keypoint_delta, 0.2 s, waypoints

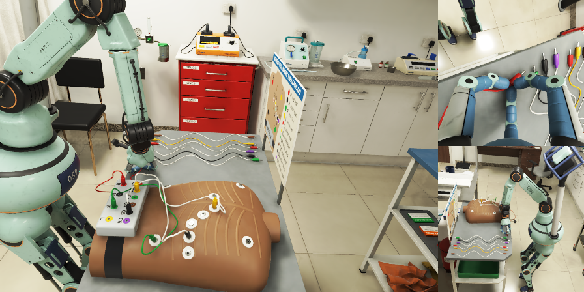R -247 627 889, -14 86 48, 71 -25 66, 7, tips 0 -12 132, 12 7 130, -8 5 132. Base. Camera 631, 3 50 86, 100 -6 0

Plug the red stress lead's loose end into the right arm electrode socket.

R500496500505498505495502495t500503498i496498499m504497497 B500500500
